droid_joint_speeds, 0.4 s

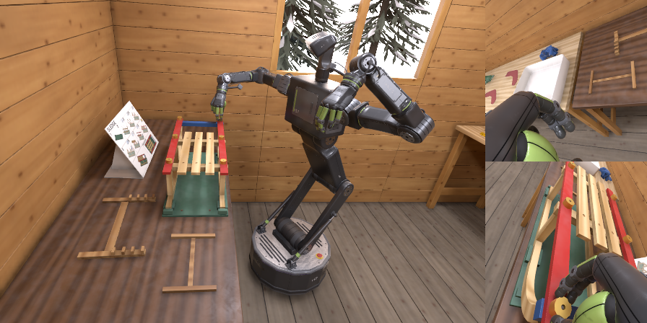R joints 111 102 -111 113 110 -62 -42, 347 -403 219, 0 0 -100, 66 75 0, 19, tips 15 29 124, 24 63 126, 6 64 125, -10 42 56, -22 41 51. L joints 155 82 -109 113 92 -100 38, 362 400 481, 1 1 -100, -99 -17 -1, 33, tips 16 -23 124, 24 -71 126, 7 -71 125, -10 -40 66, -21 -39 60. Torso joints 455. Base. Camera 1078 1041 831, -47 -74 -48, -87 50 7

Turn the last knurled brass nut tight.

[-0.07, 0.19, 0.03, 0.65, -1.47, 0.15, 2.46, 0.96, -0.001, 0.002, -0.002, -0.001, -0.003, -0.001, 0.000, 0.000, 0.000, 0.001, 0.002, -0.002, 0.000, 0.000, 0.000, 0.00, 0.02, 0.00, 0.02, -0.01, 0.01, 0.00, 0.66, 0.000, 0.000, 0.000, 0.000, 0.000, 0.000, 0.000, 0.000, 0.000, 0.000, 0.000, 0.000, 0.000, 0.000, 0.000, 0.007, 0.000, 0.000, 0.000]
